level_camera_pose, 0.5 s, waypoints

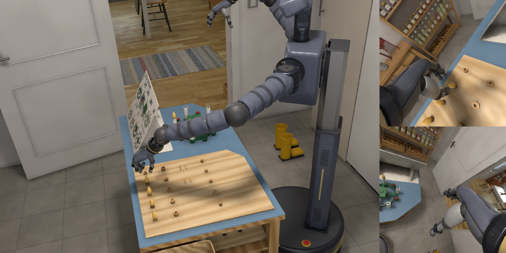R 104 680 2013, 0 100 0, -93 0 36, 96, tips 15 -12 123, 21 106 124, 4 106 125, -13 107 122, -28 104 102. L -276 1070 1351, 0 100 0, 98 0 -21, 28, tips 15 -25 125, 24 -69 126, 6 -68 125, -10 -40 66, -21 -39 59. Base. Camera 1161, -4 54 84, 100 8 0
R526670753500600500407500536096t500500500i500500500m500500500r500500500l500500500 L431767588500600500598500479028t500500500i500500500m500500500r500500500l500500500 B500500500

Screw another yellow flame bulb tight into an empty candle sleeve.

L431779588500600500598500479028t500499500i500501500
